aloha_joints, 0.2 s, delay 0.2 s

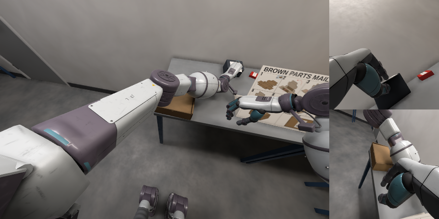R joints 36 50 -2 130 79 -86 -17, 513 -248 926, -7 5 -100, 52 86 1, 24, tips 21 36 153, 30 80 154, 6 80 154. L joints 95 -10 -106 40 -48 -41 138, 984 -330 860, 77 -36 -52, -47 22 -85, 14, tips 21 -38 153, 30 -69 155, 6 -74 154. Torso joints 440. Base. Camera 203 16 1381, 53 13 -84, 23 -97 0
[1.662, -0.166, -1.843, 0.700, -0.843, -0.711, 2.403, 0.12, 0.021, -0.038, 0.153, 0.030, -0.069, 0.155, 0.006, -0.074, 0.154, 0.621, 0.864, -0.041, 2.270, 1.373, -1.509, -0.295, 0.20, 0.021, 0.036, 0.153, 0.030, 0.080, 0.154, 0.006, 0.080, 0.154, 0.440, 0.000, 0.000, 0.000]

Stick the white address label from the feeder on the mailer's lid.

[1.664, -0.156, -1.814, 0.720, -0.842, -0.705, 2.372, 0.01, 0.022, -0.046, 0.153, 0.030, -0.068, 0.155, 0.006, -0.066, 0.154, 0.622, 0.864, -0.041, 2.270, 1.374, -1.509, -0.294, 0.20, 0.021, 0.035, 0.153, 0.030, 0.080, 0.154, 0.006, 0.080, 0.154, 0.439, 0.000, 0.000, 0.000]
